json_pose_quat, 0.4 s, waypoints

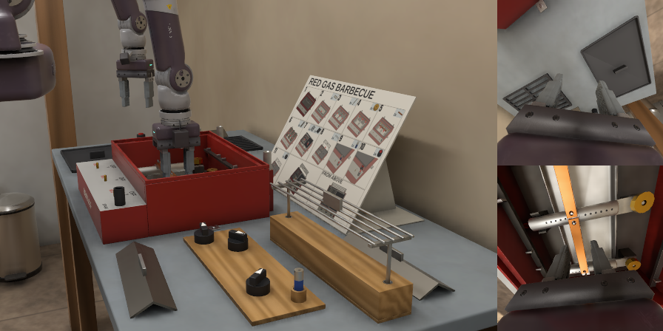R 388 -60 75, -1 1 -100, 100 -1 -1, 40. L 399 381 178, -1 -1 -100, -77 64 0, 64. Base. Camera 67 -1245 439, 37 89 -27, 92 -39 -2
{"right": {"position": [0.388, -0.060, 0.075], "rotation": [0.007, -0.709, -0.705, -0.001], "gripper": 0.040}, "left": {"position": [0.399, 0.381, 0.178], "rotation": [0.005, 0.427, -0.904, 0.001], "gripper": 0.064}, "base": [0.000, 0.000, 0.000]}

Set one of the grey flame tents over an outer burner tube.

{"right": {"position": [0.382, -0.084, 0.123], "rotation": [0.002, -0.709, -0.705, 0.004], "gripper": 0.064}}
